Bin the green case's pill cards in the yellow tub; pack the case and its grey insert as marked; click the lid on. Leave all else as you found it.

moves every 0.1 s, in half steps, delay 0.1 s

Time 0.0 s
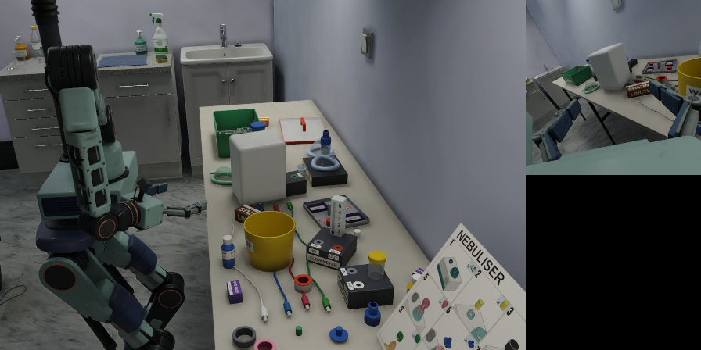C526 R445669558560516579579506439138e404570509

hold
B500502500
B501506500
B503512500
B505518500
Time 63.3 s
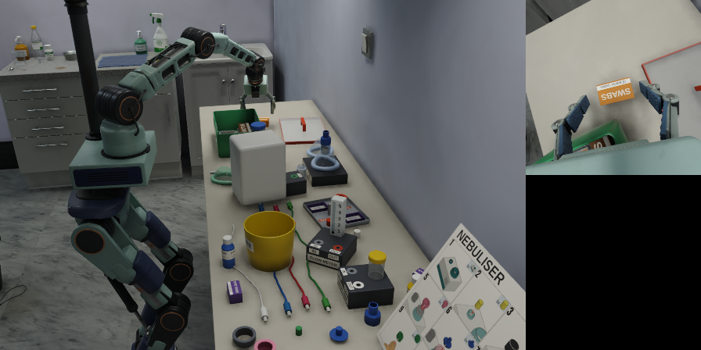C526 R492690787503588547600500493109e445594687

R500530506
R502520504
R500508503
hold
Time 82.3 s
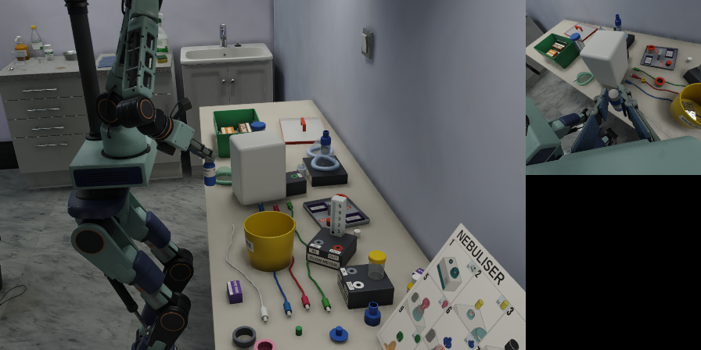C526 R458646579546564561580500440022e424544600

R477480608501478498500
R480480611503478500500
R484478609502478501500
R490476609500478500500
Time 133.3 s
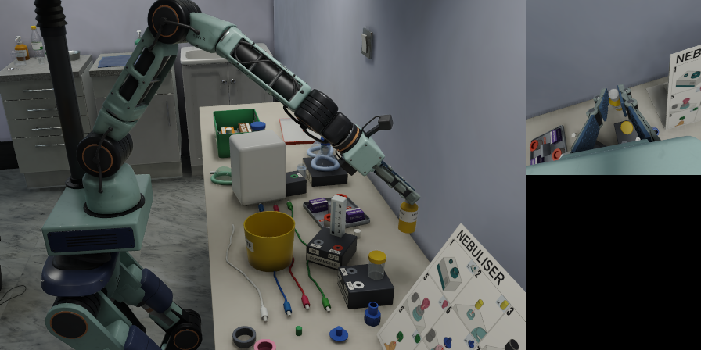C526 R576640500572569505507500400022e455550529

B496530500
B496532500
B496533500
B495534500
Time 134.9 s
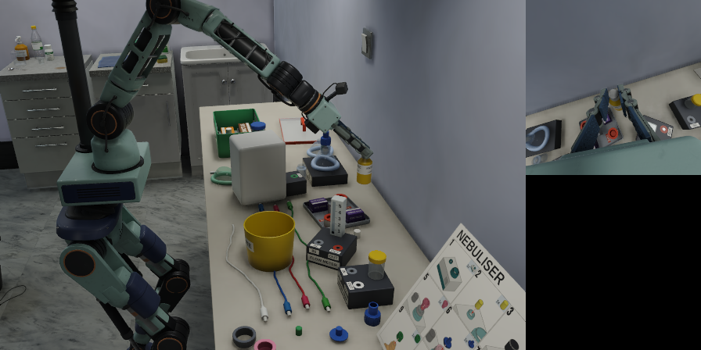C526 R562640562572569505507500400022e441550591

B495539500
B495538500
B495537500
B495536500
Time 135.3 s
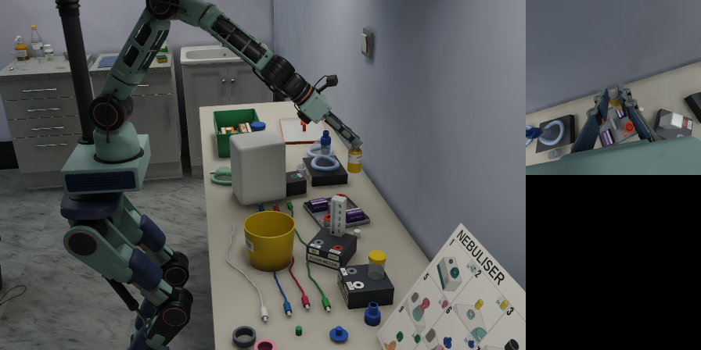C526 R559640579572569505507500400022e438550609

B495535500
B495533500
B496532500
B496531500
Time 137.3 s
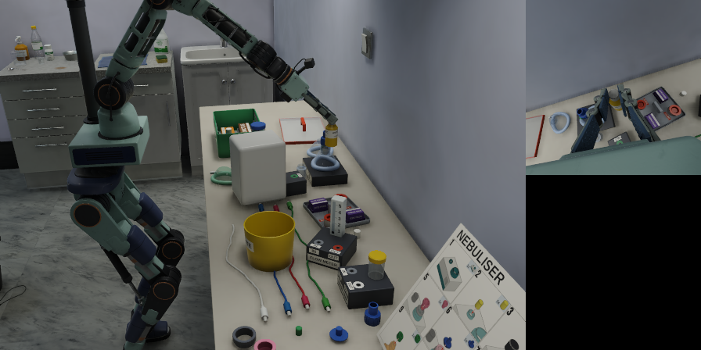C526 R549640625572569505507500400022e428550654

R490492515500496500500
R477482533500490500500
R462472554500484500500
R449468570500478500500
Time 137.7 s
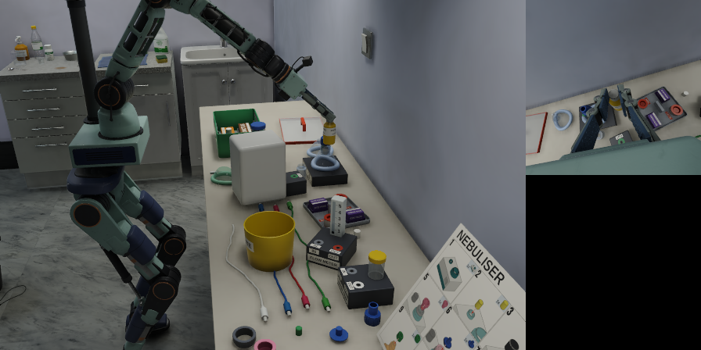C526 R546638628572569508510500401022e425549655

R443468580500476500500
R440472583502474501500
R437478591500472503500
R438484589499472502500
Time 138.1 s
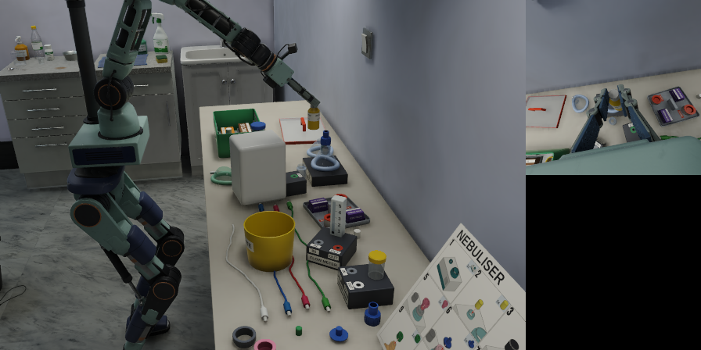C526 R535631645570569520527500404022e413542657

R437492591500472500500
R438498589502474501500
R437502591502474501500
R437508591502472501500
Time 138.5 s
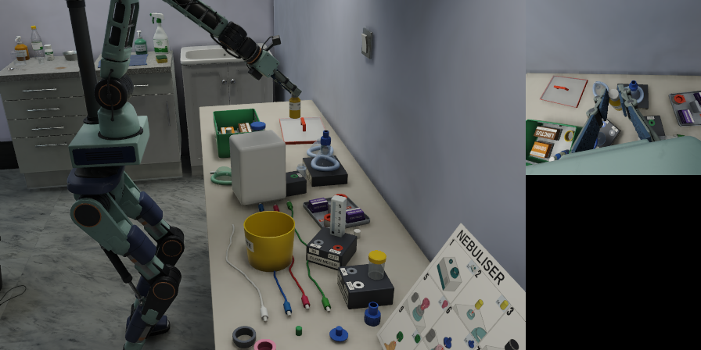C526 R521629665564569533546500411022e401538659

R438516589502472501500
R439522588500474500500
R438528586500474500500
R439534588502472501500
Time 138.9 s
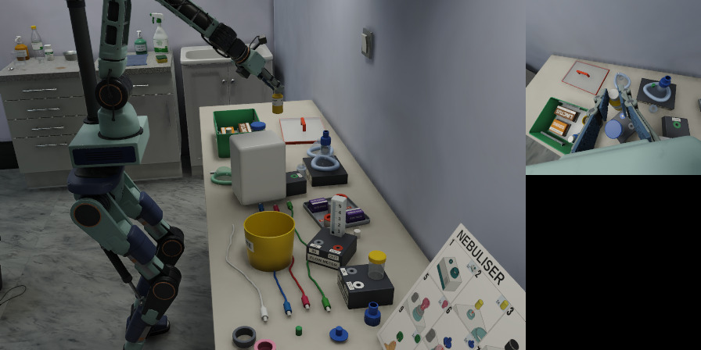C526 R507632684556569545563500422022e394536661

R443542583500472503500
R444548579499474502500
R446552577500474500500
R451554568500476500500
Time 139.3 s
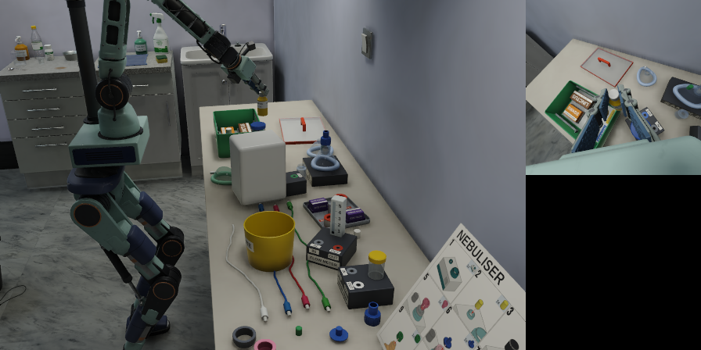C526 R493643705544570557579500438022e396537663

R460552557502478501500
R467544545502482501500
R476534532500486500500
R486522520500492500500
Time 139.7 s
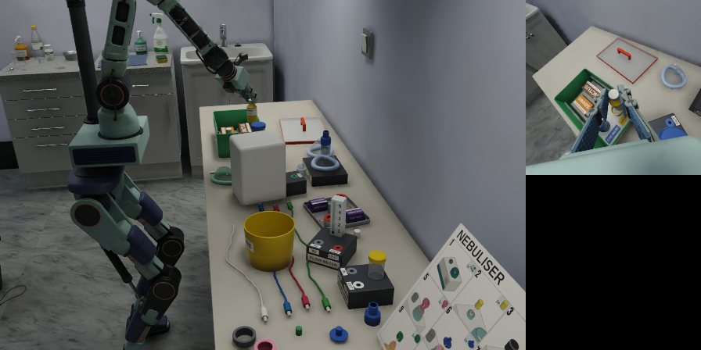C526 R485652716536569563586501450022e402538664

R492510509
hold
hold
hold
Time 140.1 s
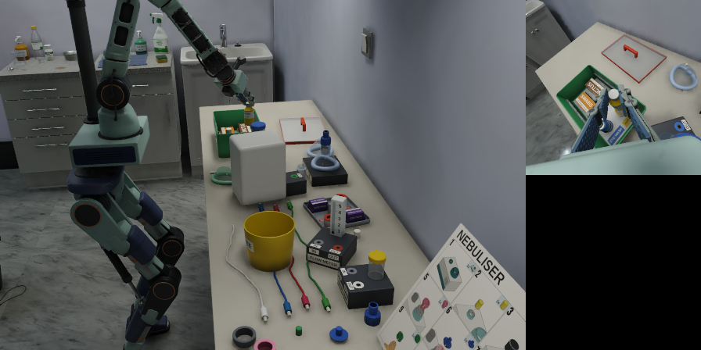C526 R483655719533569564588501453022e404539665

hold
hold
R500500500
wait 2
R499508504
R496520507498500499500
R498530506
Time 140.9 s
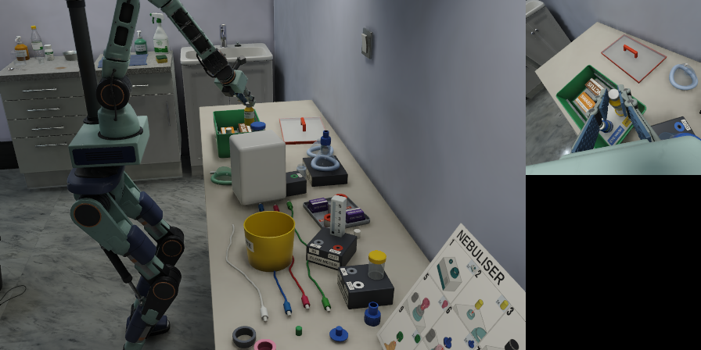C526 R483656719533569564588501453022e405539665

R499538502
R500550500
R501558498
R501554498
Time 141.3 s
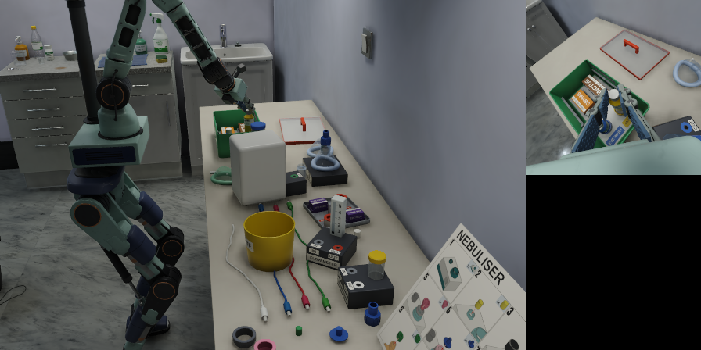C526 R482664720534570563588500453022e412542666

R498544499
R498534499
R500530500
R500528500
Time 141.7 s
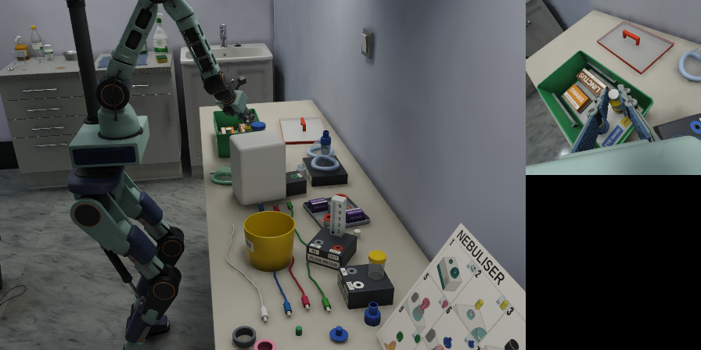C526 R482675720534570563588500453022e422547668

R500526500
R501518498
R500510500
R500504500
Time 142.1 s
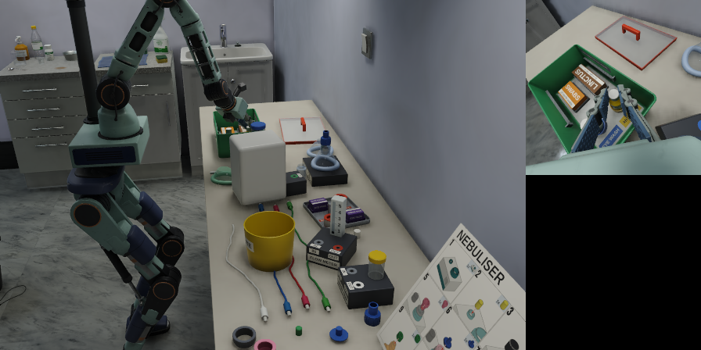C526 R482680720534570563588500453022e427550669

hold
hold
hold
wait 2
R500502500500500500517
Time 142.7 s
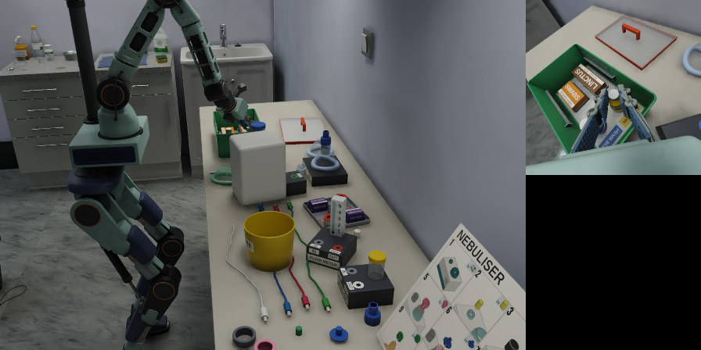C526 R482680720534569564588500453022e427550669

R500498500
R500480500
R500460497
R507446482498502499500
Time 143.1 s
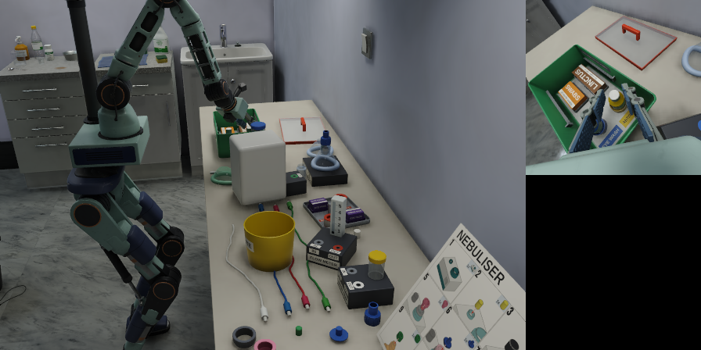C526 R483679720534569564588500453039e425549669

R517442464497504500491
R530442442497508503500
R540444424497512503500
R547448419499514502500
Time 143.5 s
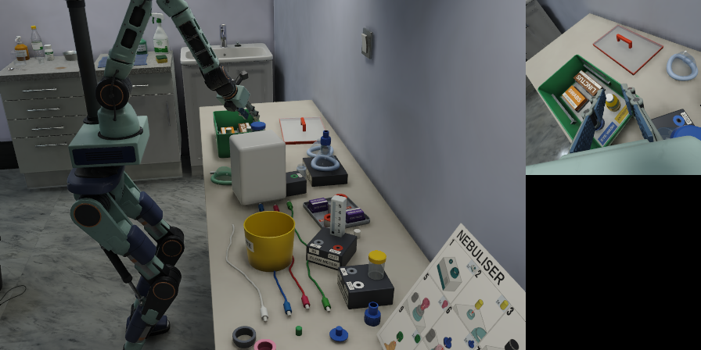C526 R486667712536571561586500450032e415543665

R548452421497514500500
R554456420496514502500
R558460421497514503500
R566466422497514503500
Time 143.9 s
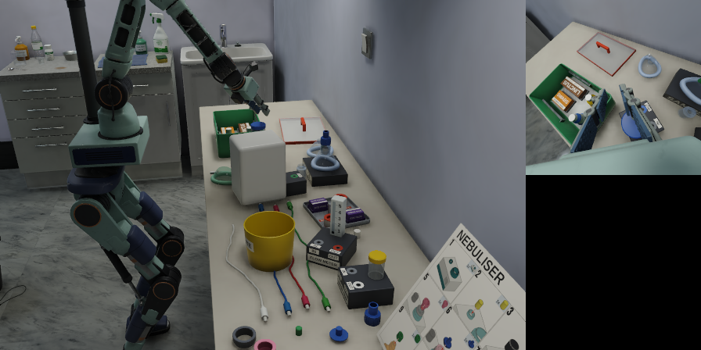C526 R497656695541572556581500441030e409540661

R572474427496514502500
R579482431496514502500
R584490435497514503500
R582496430499514502500
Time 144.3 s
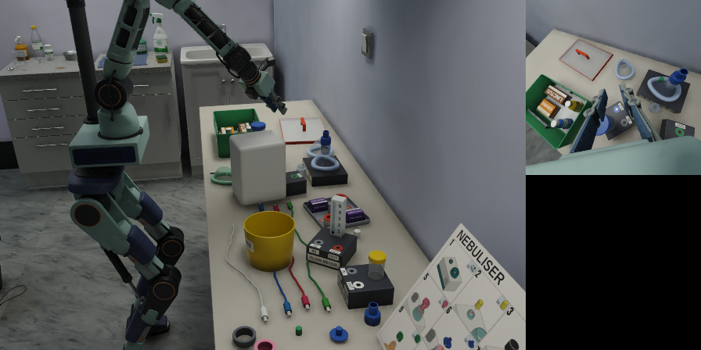C526 R512650678544574550574500433030e414543659

R576500425497516500500
R564500415496516502500
R550500409496516502500
R534500401497516500500
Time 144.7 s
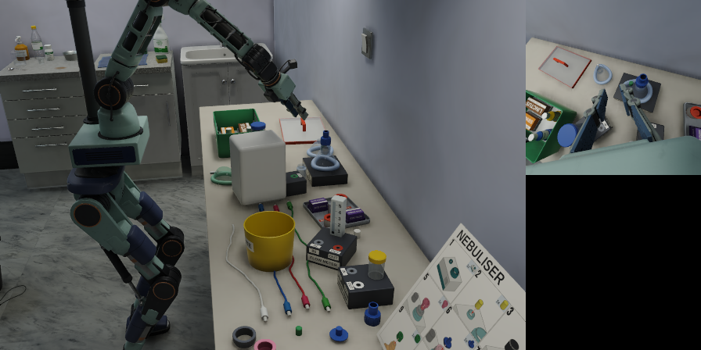C526 R530649659548577542566501425030e427550655

R519500396499514502500
R511502394499514502500
R506508393497514503500e519518477
R508520394496516502500
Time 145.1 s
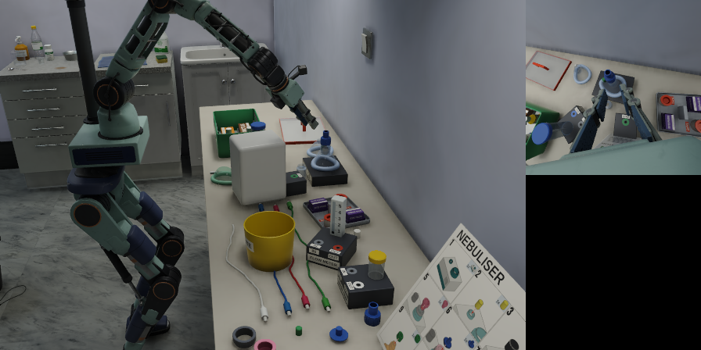C526 R534649639551578537558501419030e431553650

R511532400496516502500
R516544404497514503500
R519550409497514503500
R522558414497516503500
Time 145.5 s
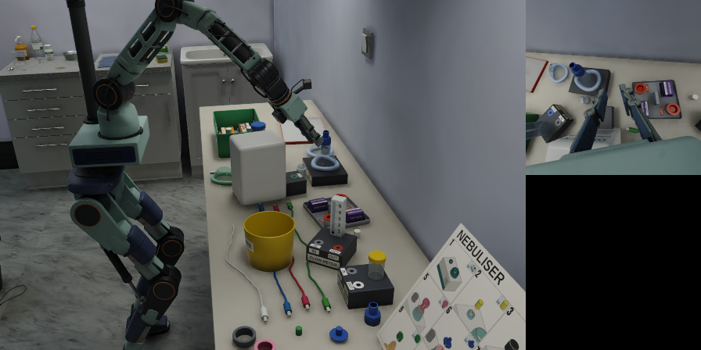C526 R537656617552580530549500413030e438560643

R524564418497516503500
R528566427499514502500
R528568432499514502500
R524560444499512502500
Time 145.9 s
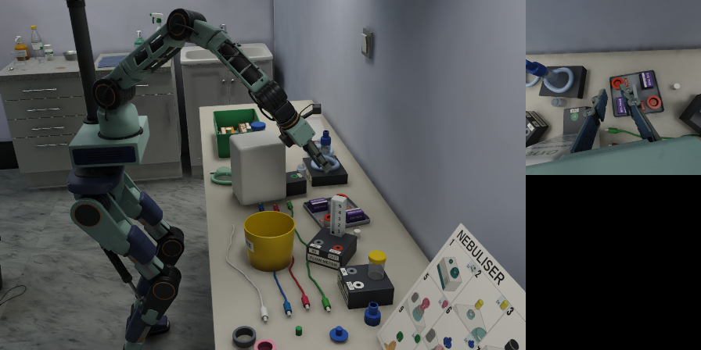C526 R542670599553582523539501408030e446573634

R519548456497510500500
R514534468497506500500
R510522482497504500500
R505512491
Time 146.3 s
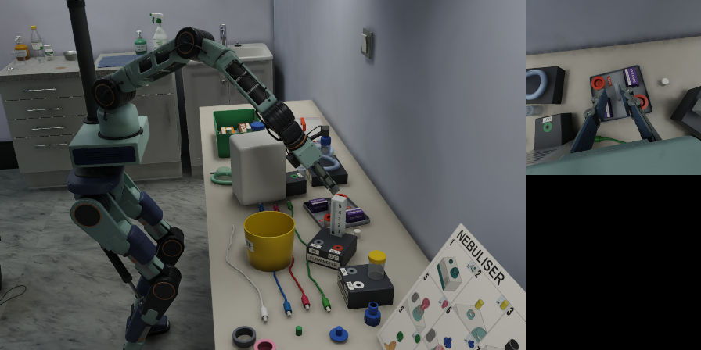C526 R546681588553583519533501406030e451584629

hold
hold
hold
hold
hold
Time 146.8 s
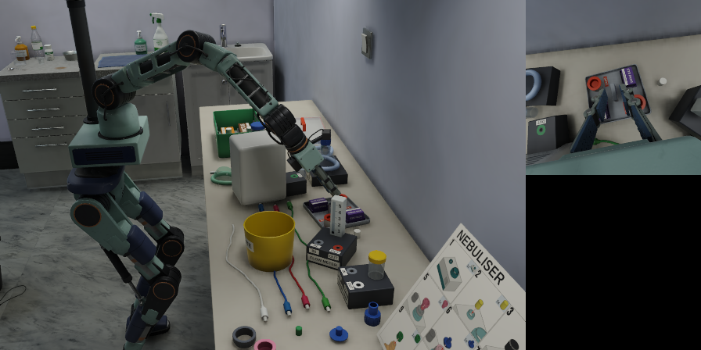C526 R547682587553583518532500405030e451585628

hold
R505514504502502501500
R508530506
R512542507
R512542505501502498500
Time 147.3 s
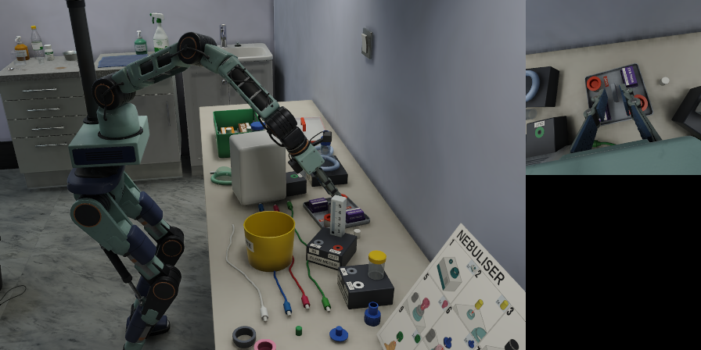C526 R548685588553583518531501405030e452587628

R512538505
R507530504500500500500
R506520502
R504514501
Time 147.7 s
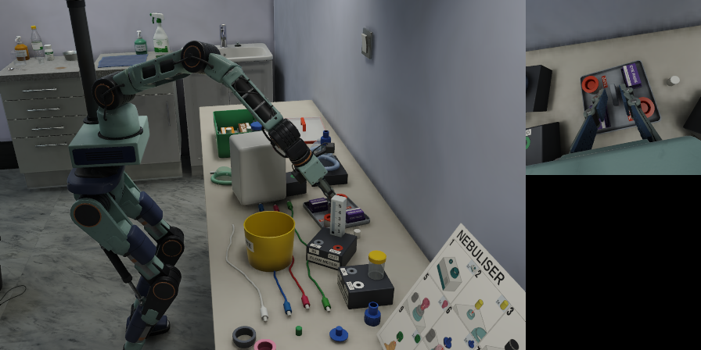C526 R550693589553583518531501405030e455593627

hold
hold
R500500500500500500477
hold
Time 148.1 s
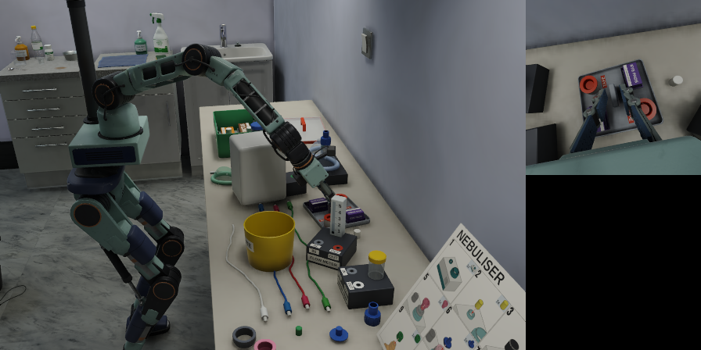C526 R550695589553583518531501405030e455594627

hold
hold
hold
hold
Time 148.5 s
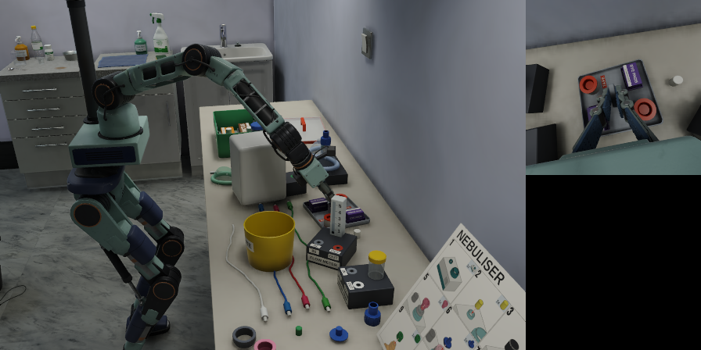C526 R551695589553583518531501405011e455595627

R498498499
R498490499
R500480500
R500466500
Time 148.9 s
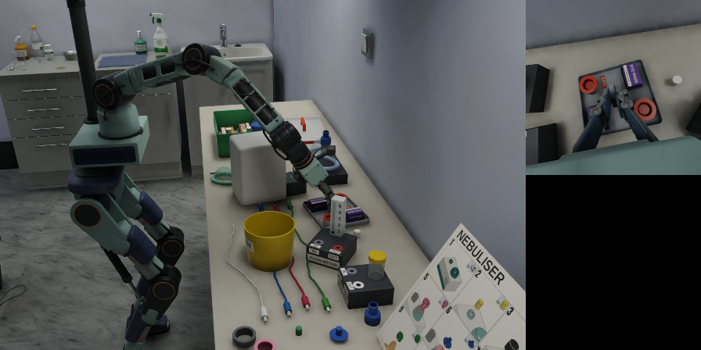C526 R550694589553583518531501405011e455594627

R500456500
R500460500
R500472500
R500488500
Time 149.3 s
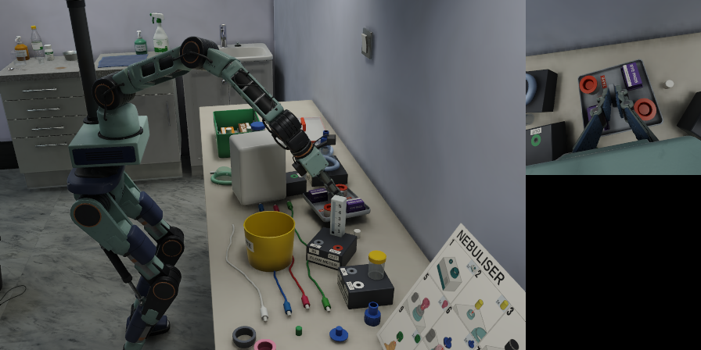C526 R550686589553583518531501405011e454590628

R500494500
hold
hold
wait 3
R500480500500496500500
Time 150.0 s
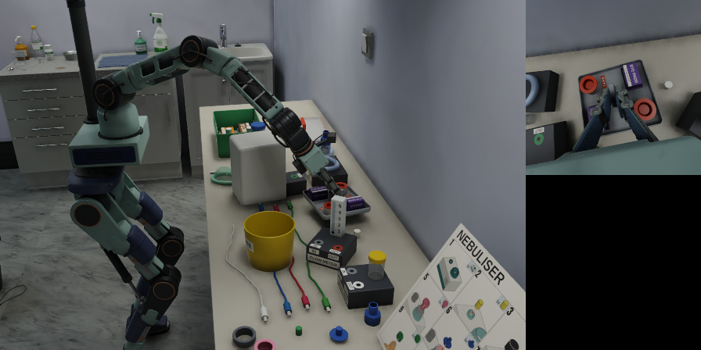C526 R550685589553583518531501405011e453589628

R499456502500492500500
R499428502500490500500
R499410502500486500500e490478502
R498396499500484500500e488482498
